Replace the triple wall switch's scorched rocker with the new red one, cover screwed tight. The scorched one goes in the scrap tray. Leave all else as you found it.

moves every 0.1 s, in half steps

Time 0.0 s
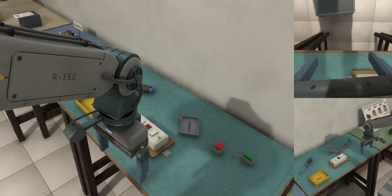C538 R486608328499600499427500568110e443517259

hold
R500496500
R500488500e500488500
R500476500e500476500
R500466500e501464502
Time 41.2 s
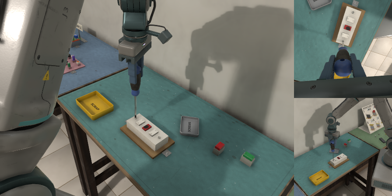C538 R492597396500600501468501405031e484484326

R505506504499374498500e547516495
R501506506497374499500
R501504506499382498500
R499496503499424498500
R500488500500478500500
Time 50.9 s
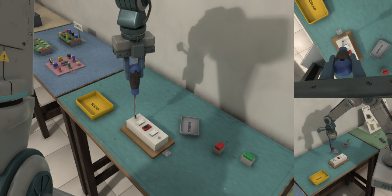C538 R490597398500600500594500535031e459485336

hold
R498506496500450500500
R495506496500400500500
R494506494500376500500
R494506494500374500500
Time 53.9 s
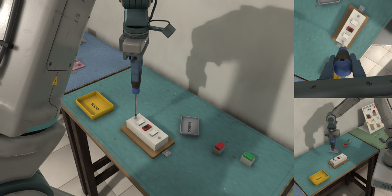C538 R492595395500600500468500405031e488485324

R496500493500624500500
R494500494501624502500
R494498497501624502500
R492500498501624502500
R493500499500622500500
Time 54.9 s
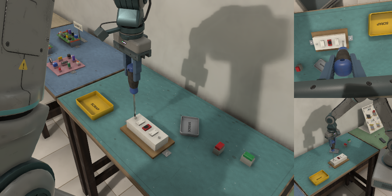C538 R489595395500600500445500584031e471482328

R499500507501624502500
R499500507500624500500
R499500507500624500500
R503500505500624500500
R505500504501624502500
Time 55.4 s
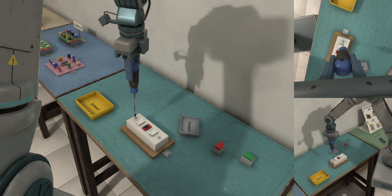C538 R489595397500600500551500586031e465483332

R505500504501624502500
R506500503500616500500
R504500503500574500500
R503500501502528499500
hold
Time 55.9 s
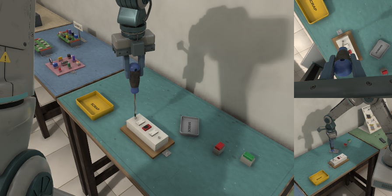C538 R490595398500600500593500536031e460484334

R500500500500500500500
hold
R500500500
hold
R499502498
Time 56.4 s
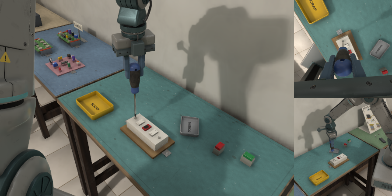C538 R490595398500600500593500536031e460484334

R499508498
R499510498
R499508498
hold
hold
R500504500
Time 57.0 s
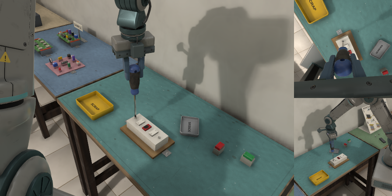C538 R490596398500600500593499536031e460484335

R500504500498492501500
R497506499498452501500
R494506497500406500500
R494506494500382500500
R494506494498376501500
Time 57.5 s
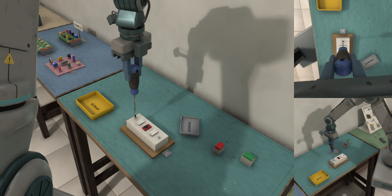C538 R489596397501600501561499579031e463483333

R496506493498376501500
R496506493498376501500
R498506492498376501500e536500488
R500506491497374499500e536500488
R502506490498374501500
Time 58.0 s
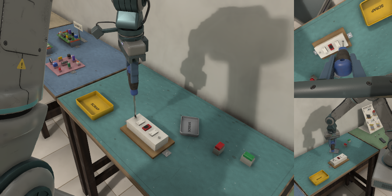C538 R489596396501600501456500590031e471482329

R504506491498376501500
R505506493497376499500
R504506495497376499500
R507506496497376499500
R508506498497374499500
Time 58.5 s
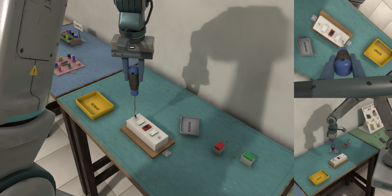C538 R490596394500600501400500502031e478483326

R506506499497374499500
R507506501496376497500
R505506502496376497500
R506506503497376499500e548518497
R505506504497376499500
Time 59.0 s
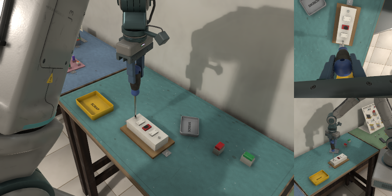C538 R492596395500600501454501411031e488485324

R503506505497376499500
R501506506499374498500
R501506506499374498500
R498506505497376499500
R498506505497384499500
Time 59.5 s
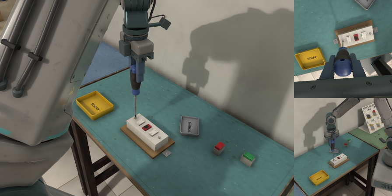C538 R492596397500600500559500420031e498490323

R499506503500424500500
hold
R500506500500494500500
hold
R500504500
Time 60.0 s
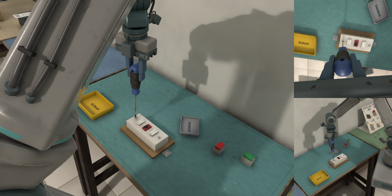C538 R492596397500600500583500444031e502492323

R501496497
R501486497500508500500
R503476496500546500500
R505476493500588500500
R508482489500610500500
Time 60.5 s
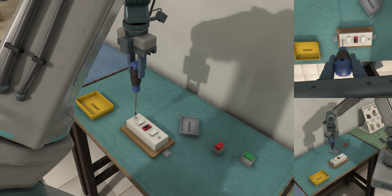C538 R492593397500600500561500421031e498489321

R509488484500614500500
R514492479501614502500
R515496476501612502500
R516498475500614500500
R512500476500614500500e473486492
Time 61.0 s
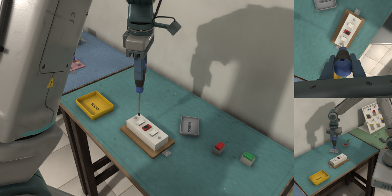C538 R496591391500600500463500407031e487483319

R510500477500614500500
R512500476501614502500
R511500478501614502500
R510500481500614500500
R510500481500614500500
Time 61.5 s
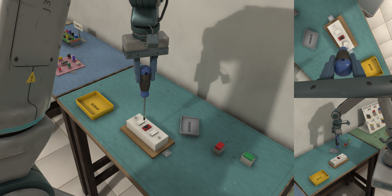C538 R499591386500600500401500484031e480480317

R510500481501614502500
R511500483501614502500
R513500486501614502500
R513500486500614500500
R513500486500614500500
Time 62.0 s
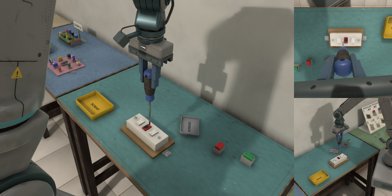C538 R502591381500600500435500576031e475478317

R514500488501614502500
R517500489501614502500
R519498488500614500500
R519498488500614500500
R519500488502614499500
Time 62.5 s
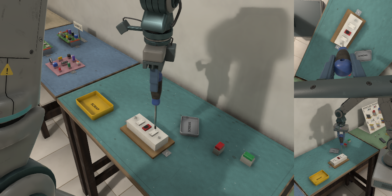C538 R506591378500600500532500595031e472478318

R521504489502614499500e497500504
R518508491501614502500
R516512492501616502500
R512518496500616500500
R506520499500606500500
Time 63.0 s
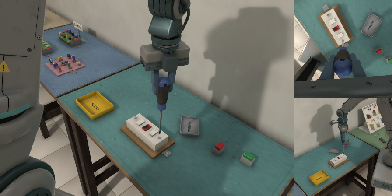C538 R510594376500600500598500520031e470479321

R504514500500568500500
hold
R500500500500504500500
hold
hold
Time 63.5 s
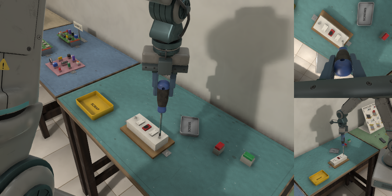C538 R511596376500600500599500490031e470479324

R499500498
R497502499
hold
hold
hold
R500506500
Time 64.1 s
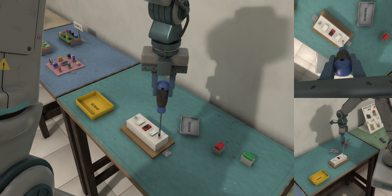C538 R510596376500600500600500490031e470479324

R500514500
hold
R499508498
hold
hold
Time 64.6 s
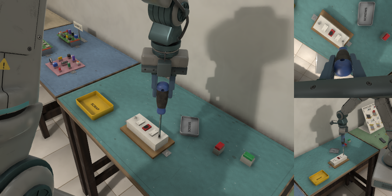C538 R510597376500600500600500490031e470480324

R497508499500454500500
R496506500500406500500
R493506499500382500500
R494506497500380500500
R494506497500380500500
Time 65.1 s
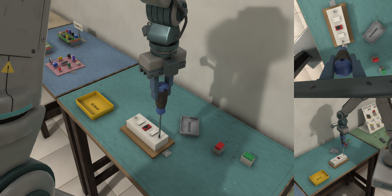C538 R509597376500600500580500560031e473479322

R495504496498380501500
R494504494498380501500
R496504493500380500500
R498504492500380500500e526500482
R501504493498380501500
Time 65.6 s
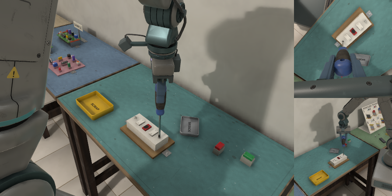C538 R508597374501600501485500599031e477478317

R502504492498380501500
R502504492497380499500
R503504494497380499500
R504504495497380499500
R507504496497380499500
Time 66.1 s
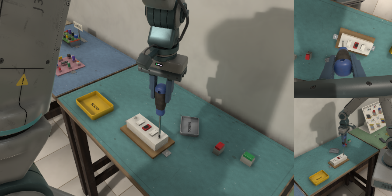C538 R509597373500600501406500535031e483479313

R507504496497380499500
R508504498497380499500e535510486
R507504501497380499500
R507504501497380499500
R506504503497380499500
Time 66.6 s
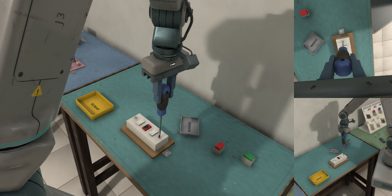C538 R511597373500600501425500434031e490480310

R506504503497380499500
R505504504497380499500
R503504505499380498500
R501502506499388498500
R502494504500428500500
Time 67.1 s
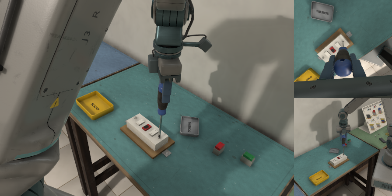C538 R511597374500600500520500402031e499484306

R502486499500478500500
R500484496500544500500e485490497
R499492494500594500500
R499498494500620500500
R496500493500624500500
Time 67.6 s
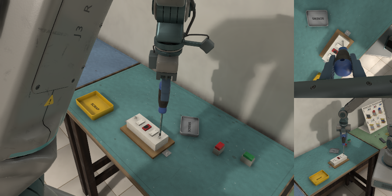C538 R512595373500600500477500403031e495482307

R494500494500624500500
R495500496501622502500
R494500497501622502500
R492500498501624502500
R491500500500624500500
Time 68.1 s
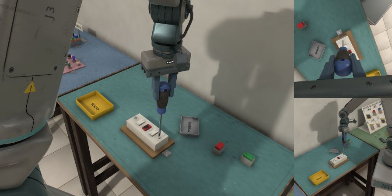C538 R510595372500600500403500478031e486479310

R492500502500624500500
R493500504501624502500
R495500503501624502500
R496500505500624500500e485500510
R497500506500624500500
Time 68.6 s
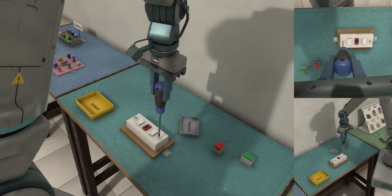C538 R508595373500600500437500578031e480478314

R498500508503624501500
R499500507503624501500
R502500508501624502500
R504500507501624502500
R506500506500624500500
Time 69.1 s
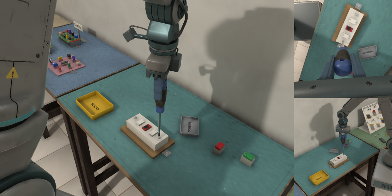C538 R508596375500600500543500590031e475478318

R505500504500624500500
R506500503500624500500
R507500501500616500500
R504500500500574500500
R500500500502528499500
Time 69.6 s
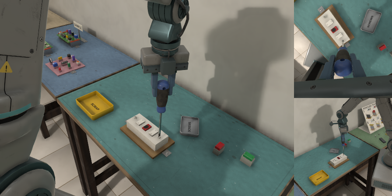C538 R510596376500600500599500515031e471479322

hold
R500498500500500500500
hold
hold
R502508499
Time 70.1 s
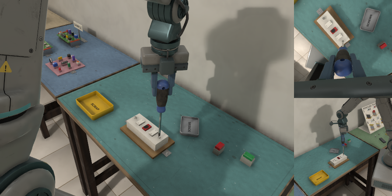C538 R510596376500600500599500513031e471479322

R501512497
R500510500
R500504500
hold
hold
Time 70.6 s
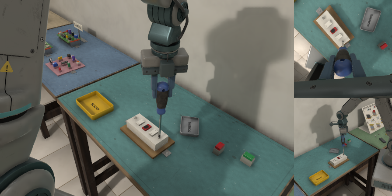C538 R510597376500600500599500513031e471480323

R497504499500452500500
R495506498500402500500e523498488
R494506497500376500500
R493506495498374501500
R494506494497374499500
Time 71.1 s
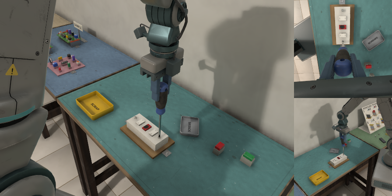C538 R509597375500600500562500579031e475479320

R494506494497374499500
R498506492498374501500
R500506491498374501500
R500506491498374501500
R502506490497374499500
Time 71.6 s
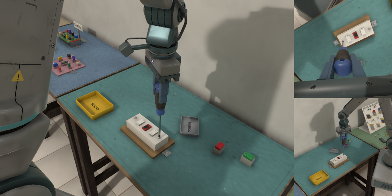C538 R508597374501600501456500590031e479478316

R502506492497374499500e532504483
R505506493497374499500
R506506494496374500500
R507506496496374500500
R508506498497374499500
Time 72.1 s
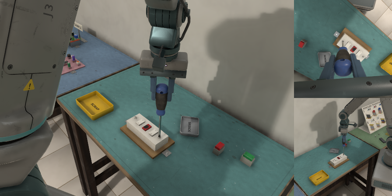C538 R510597373500600501400500500031e486479311

R508506498497374499500
R507506501497374499500
R506506503497374499500
R506506503497376499500e544518486
R505506504497376499500
